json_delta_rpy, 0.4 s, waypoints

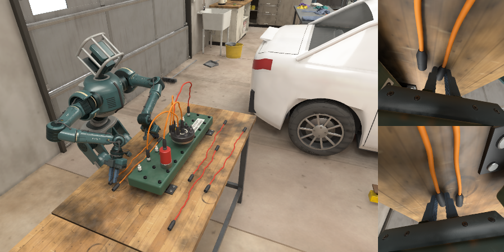R 415 -469 18, 1 -48 -88, 100 1 0, 18. L 412 -28 18, 0 50 -87, -100 0 0, 18. Base. Camera 1232 -1253 990, -36 77 -53, 91 42 -2

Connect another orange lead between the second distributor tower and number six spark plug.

{"right": {"position": {"x": -30.2, "y": 14.7, "z": 65.6}, "rotation": {"roll": 8.3, "pitch": 0.1, "yaw": 0.0}, "grip": 0.00}, "left": {"position": {"x": -29.1, "y": -13.4, "z": 64.4}, "rotation": {"roll": -8.4, "pitch": 0.2, "yaw": 0.0}, "grip": 0.00}}
